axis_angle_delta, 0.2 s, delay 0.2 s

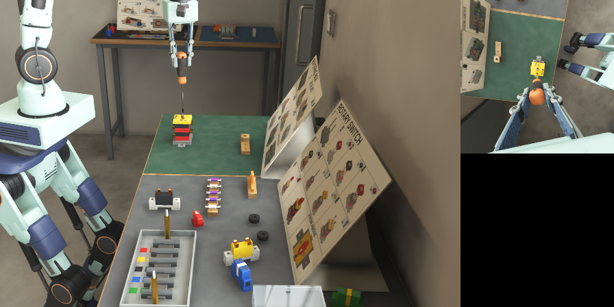R 383 244 273, -1 3 -100, -77 -64 -1, 31. Base. Camera 956 -1118 681, -25 86 -45, 96 30 2

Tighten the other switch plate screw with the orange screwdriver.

position: -0.1 -0.1 0.0; rotation: 0.00 0.01 1.00 52.8; gripper: 2.2
